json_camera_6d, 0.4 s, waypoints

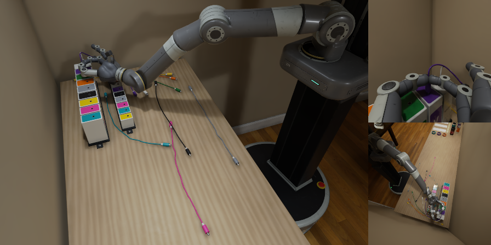R -442 -264 1202, -93 -32 18, 35 -62 70, 0, tips 0 -13 160, 30 95 176, 0 6 162, -30 94 176. Base. Camera 813, 0 -71 -70
{"arm": {"position": [-0.442, -0.264, 1.202], "rotation": [0.112, -0.713, -0.692, 0.353, -0.623, 0.699], "gripper": 0.000, "thumb": [0.000, -0.013, 0.160], "index": [0.030, 0.095, 0.176], "middle": [0.000, 0.006, 0.162], "ring": [-0.030, 0.094, 0.176]}, "base": [0.000, 0.000, 0.000]}

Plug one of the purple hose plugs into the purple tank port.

{"arm": {"position": [-0.440, -0.245, 1.220], "rotation": [0.094, -0.719, -0.688, 0.354, -0.622, 0.698], "gripper": 0.000, "thumb": [0.000, 0.011, 0.141], "index": [0.030, 0.094, 0.176], "middle": [0.000, -0.030, 0.129], "ring": [-0.030, 0.094, 0.177]}, "base": [0.000, 0.000, 0.000]}
